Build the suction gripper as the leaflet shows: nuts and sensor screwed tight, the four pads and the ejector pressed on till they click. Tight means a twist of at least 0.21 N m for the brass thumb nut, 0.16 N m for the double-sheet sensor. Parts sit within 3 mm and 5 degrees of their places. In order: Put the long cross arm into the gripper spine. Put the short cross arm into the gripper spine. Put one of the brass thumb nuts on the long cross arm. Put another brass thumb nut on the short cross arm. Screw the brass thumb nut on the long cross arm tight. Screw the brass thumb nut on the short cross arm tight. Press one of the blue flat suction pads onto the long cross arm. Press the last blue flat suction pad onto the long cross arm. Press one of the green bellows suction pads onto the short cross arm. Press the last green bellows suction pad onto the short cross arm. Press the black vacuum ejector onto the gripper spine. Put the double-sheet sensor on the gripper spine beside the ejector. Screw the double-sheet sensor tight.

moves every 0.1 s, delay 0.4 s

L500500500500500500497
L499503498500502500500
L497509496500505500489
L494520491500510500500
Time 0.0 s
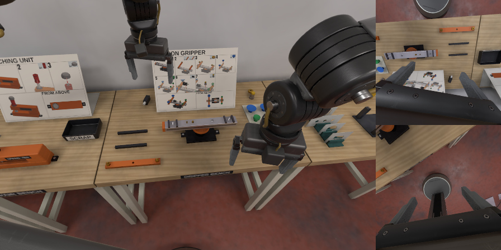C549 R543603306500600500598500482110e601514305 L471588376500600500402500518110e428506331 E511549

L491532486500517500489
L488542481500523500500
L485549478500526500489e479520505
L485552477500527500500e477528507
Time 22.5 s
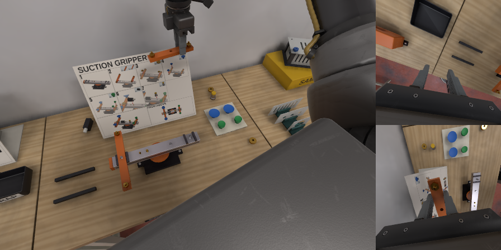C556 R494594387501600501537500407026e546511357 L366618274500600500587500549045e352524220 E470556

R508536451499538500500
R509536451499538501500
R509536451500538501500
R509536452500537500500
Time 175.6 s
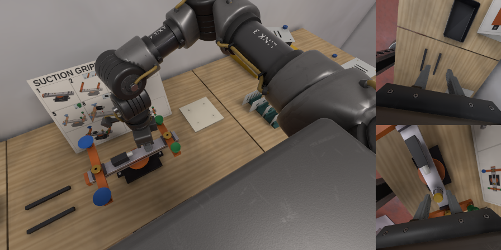C556 R465637324499600500467500594038e512541355 L366614274500600500443500582040e351525218 E470556

R543481531
R542481529500500499509e552482504
R540482527e550480500
R537484526e546485498
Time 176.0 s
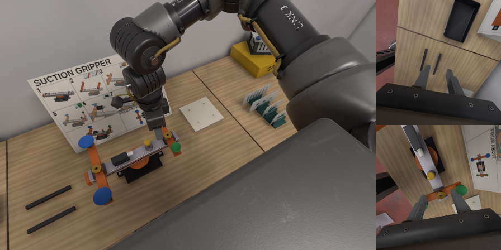C556 R475624331499600500467500594059e527530360 L366614274500600500443500582040e351525219 E470556

R528488520
R518492513
R509496507
R502499502500500500503
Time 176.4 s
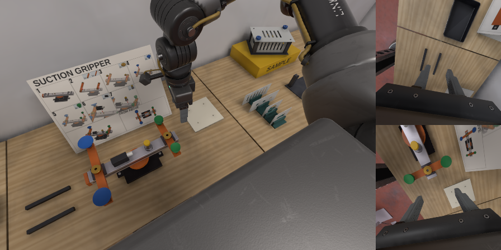C556 R495615345500600500467500594078e549523362 L366614274500600500443500582040e351525218 E470556

hold
hold
hold
hold
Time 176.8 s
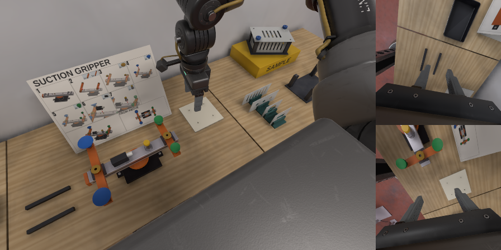C556 R504611351500600500467500594078e560520361 L366614274500600500443500582040e350525218 E470556

hold
hold
hold
hold
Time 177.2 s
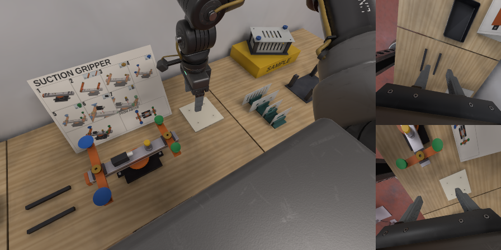C556 R504611351500600500467500594081e560521361 L366614274500600500443500582040e351525219 E470556

hold
hold
hold
hold
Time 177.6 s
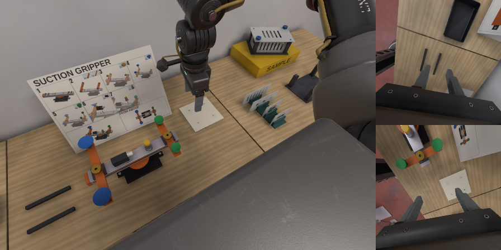C556 R504611351500600500467500594081e560521361 L366614274500600500443500582040e351525219 E470556

hold
hold
hold
hold
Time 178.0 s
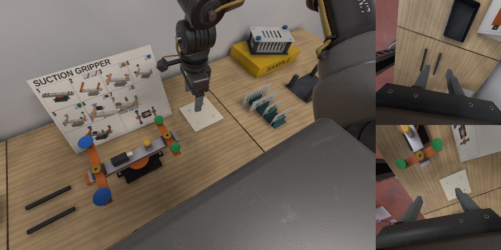C556 R504611351500600500467500594081e560521361 L366614274500600500443500582040e351525218 E470556

hold
hold
hold
hold
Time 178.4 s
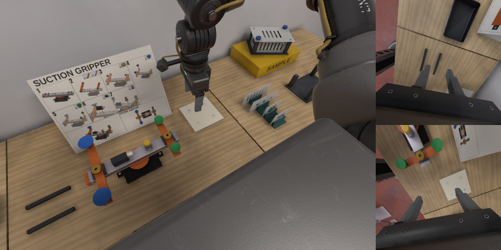C556 R504611351500600500467500594081e560521361 L366614274500600500443500582040e351525218 E470556

done
